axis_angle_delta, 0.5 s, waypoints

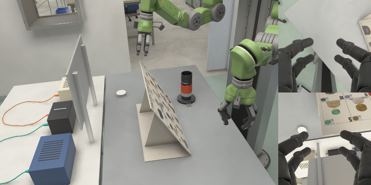R 541 -208 1162, 24 -2 -97, 56 82 12, 59, tips 18 -37 146, 18 37 146, -18 37 147, -18 -37 147. L 540 338 1052, -1 0 -100, 43 -90 0, 42, tips 18 29 147, 18 -29 147, -18 -29 146, -18 29 147. Base. Camera 1182 727 1625, -46 -72 -53, -81 58 -8

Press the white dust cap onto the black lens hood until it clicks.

right position: 3.9 -11.3 -5.8; rotation: 0.18 0.77 -0.61 1.9; gripper: 5.8; thumb: 0.0 0.0 0.0; index: 0.0 0.0 0.0; middle: 0.0 0.0 0.0; ring: 0.0 0.0 0.0
left position: 0.0 0.0 0.0; rotation: 0.08 1.00 -0.01 0.1; gripper: 4.2; thumb: 0.0 0.0 0.0; index: 0.0 0.0 0.0; middle: 0.0 0.0 0.0; ring: 0.0 0.0 0.0
base: 0.0 0.0 0.0
